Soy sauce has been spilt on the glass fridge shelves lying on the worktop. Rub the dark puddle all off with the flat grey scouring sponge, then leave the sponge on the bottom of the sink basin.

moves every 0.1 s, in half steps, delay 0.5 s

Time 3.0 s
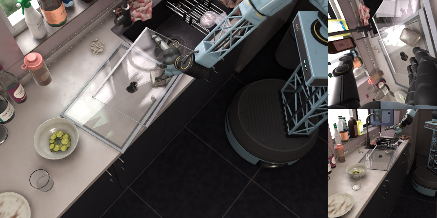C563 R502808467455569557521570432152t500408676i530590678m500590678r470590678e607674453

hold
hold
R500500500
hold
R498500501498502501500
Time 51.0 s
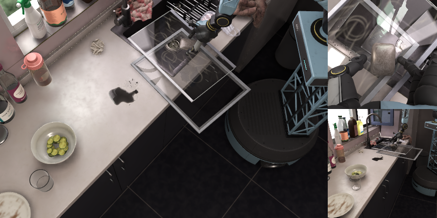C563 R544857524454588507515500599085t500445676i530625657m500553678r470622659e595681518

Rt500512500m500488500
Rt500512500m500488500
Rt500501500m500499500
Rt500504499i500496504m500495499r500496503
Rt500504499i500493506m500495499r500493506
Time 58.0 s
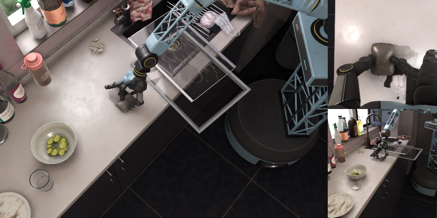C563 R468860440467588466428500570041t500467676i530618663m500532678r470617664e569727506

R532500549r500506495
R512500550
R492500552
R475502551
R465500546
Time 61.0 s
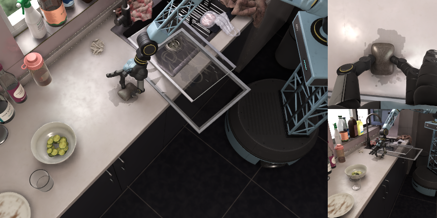C563 R467860455467588467428500570042t500467676i530619662m500532679r470617663e571725517

R582454527492520499500
R596470531490522501500
R600482533490522501500
R594484530492522499500
R575488522493518498500
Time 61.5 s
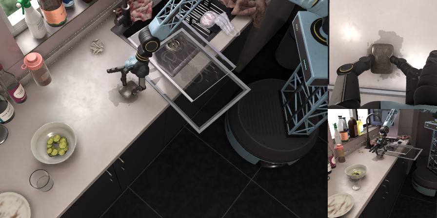C563 R470852456466588467430500572041t500467676i530623659m500531679r470617663e573719518

R553492518496512498500
R526498509
R508498503499502498500
hold
hold
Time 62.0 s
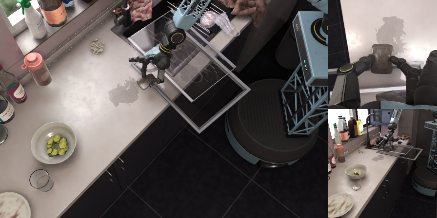C563 R493845464459585468445505584040t500467676i530623659m500531678r470617663e584698522

hold
R517498507500492497500
R533498517500484494500
R550496531499476493500
R560494536501470492500
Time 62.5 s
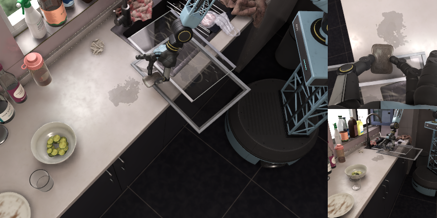C563 R498845465458585468449507586040t500467676i530623659m500531678r470617663e587693523

R569494540499464490500e538524615
R575492541499462490500e543530617
R576494545500462487500e543532611
R578494544500460487500
R576492542500460487500
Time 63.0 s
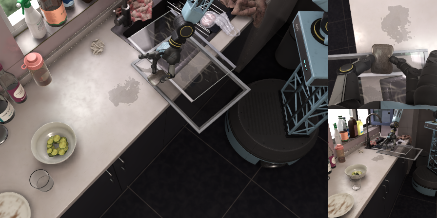C563 R505844469465586464440509579040t500467676i530623659m500531678r470617663e590694531

R579494543500460487500
R579492543500460487500
R578494541500460487500
R578494541500462487500e531518545
R578494541501462486500e527514537
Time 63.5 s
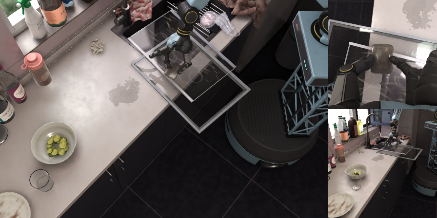C563 R524842479486589456418514556040t500467676i530623658m500531678r470617663e600699556

R578492541502460487500e523510530
R576492542502460487500
R577494540500460487500
R578494541501460486500
R579494540501460486500
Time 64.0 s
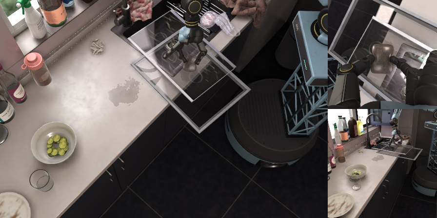C563 R544841489509589455406523527040t500467676i530623658m500531678r470617663e609703570

R579494540502462487500e513498509
R578494538501462489500
R577494540502460487500
R577492540502460487500
R579494540502460487500e508492501
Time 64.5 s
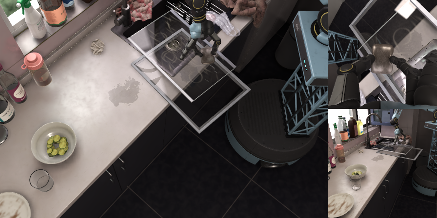C563 R564839500531588463405531495040t500467676i530623658m500531678r470617663e615704576

R581494541502462487500e511494504
R579494540501460486500
R578492538501460486500
R578492538502460487500e506486495
R581494538502462487500e506488498
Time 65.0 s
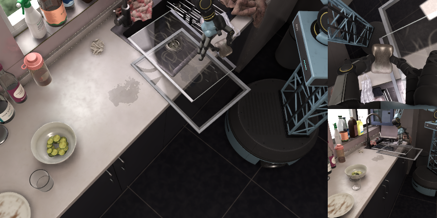C563 R583837509549584477415540465040t500467676i530623658m500531678r470617663e619702578

R580496537501462489500e505488496
R575508535501464489500e498496494
R564522532502468490500e489510496
R542542522502480493500e477530501
R519552510502490496500e470542508
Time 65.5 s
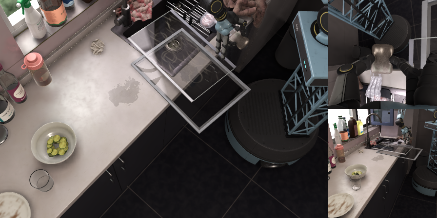C563 R604835520561579496435547440040t500467676i530623658m500531678r470617663e622699578

R505552503
R500544500
R500526500
R500510500500500503500
hold
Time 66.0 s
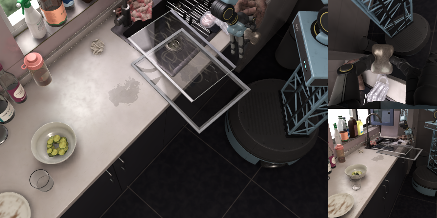C563 R619841527566574512455552427040t500467676i530623658m500531678r470617663e621700578

hold
R500500500
hold
R497500497
R491498489
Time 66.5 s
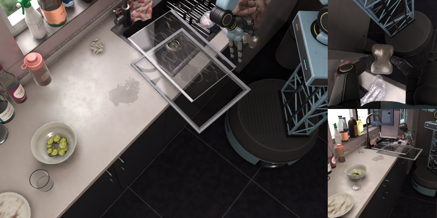C563 R619848528566574513456552427040t500467676i530623658m500531678r470617663e616708579

R484498482
R483500478
R482500470500502500500e481512490
R483500462500504500500e480514489
R481500450500506500500e474514485
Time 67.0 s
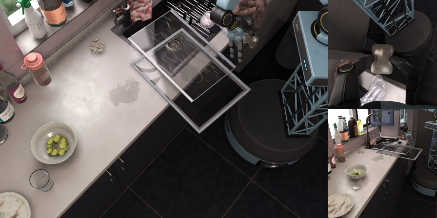C563 R619848527566574513456552427040t500467676i530623658m500531678r470617663e616707579

R480502443500508500500e469516479
R478502435500510500500e465514475
R475502429498512501500e468518478
R476500426498512501500e468520478
R474500424498514501500e469518476
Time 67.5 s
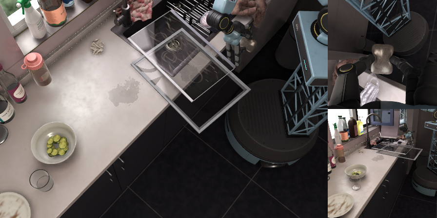C563 R615848520566574512455552428040t500467676i530623658m500531678r470616664e611709576

R477500425498514501500e469514474
R477500425498516501500e472516477
R479500423498514501500e471516475
R477500425498514501500e472516474
R479500423498514501500e472514471
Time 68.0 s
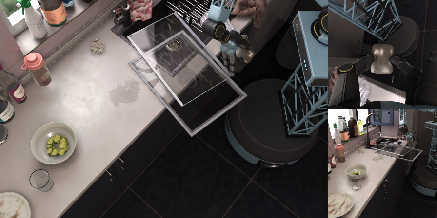C563 R609848504567574506449553432040t500467676i530623659m500531678r470612667e603714571

R480500425498514501500e474514473
R480500425498514501500e474516473
R480500425498514501500e474516470
R477500425497514503500e475514468
R476498423498512504500e475514468
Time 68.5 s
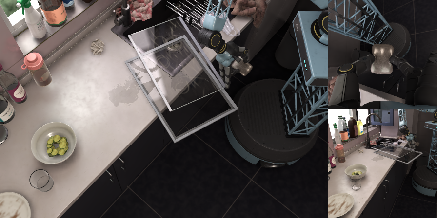C563 R604848485568574498441553439040t500467676i530623658m500531678r470612667e595718563

R477500425498512504500
R480500425497512503500
R477500425497512503500
R477500425497510503500e476514463
R474498424497510503500e477516464
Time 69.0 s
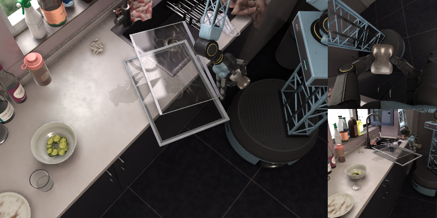C563 R600848466567574490434553447040t500467676i530623658m500531678r470612667e588722555

R477498427497510503500e479514463
R475500432498510504500e480512462
R476500439e481510463
R477500449500504503500e484510466
R480498459
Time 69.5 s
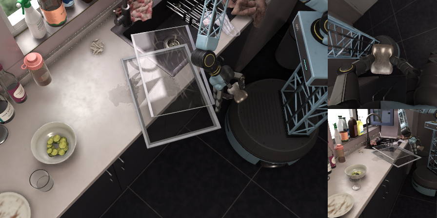C563 R595848448566574484429553454040t500467676i530623658m500531678r470611668e581725545

R484500466
R488500476497500503500
R494500487
hold
R497500497
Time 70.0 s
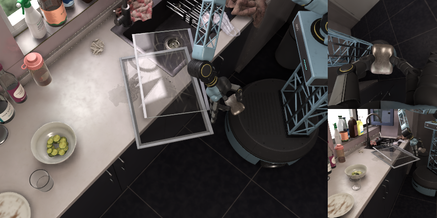C563 R590848432565574480426553458040t500467676i530623658m500531678r470611668e575729536

hold
hold
R489498494498502501500
R481498484498504501500
R471500475500508503500
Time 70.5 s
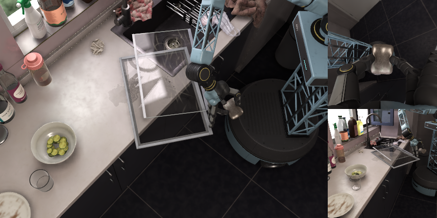C563 R588848428564574479426552458040t500467676i530623658m500531678r470614666e574730532

R465500472500508503500
R457500466500510503500
R449500459498512501500e490518482
R442500455500516503500e490516479
R438500453498516504500e490514477
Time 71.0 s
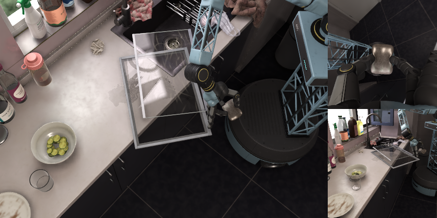C563 R586848426564574478425553459040t500467676i530623658m500531678r470612667e573731531

R435498453498516504500e491512474
R434498454498516504500e491512474
R432498458500516503500e491514474
R431500460500516503500e492514475
R429500461498516504500e491518474
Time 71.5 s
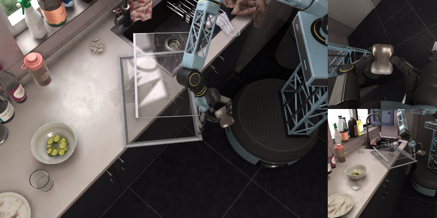C563 R575848416562574472422553468040t500467676i530623658m500531678r470610669e571734526

R428500462498516504500
R426498466500516506500
R426498469500516506500
R424498470500516506500
R425500472498516504500e492520472
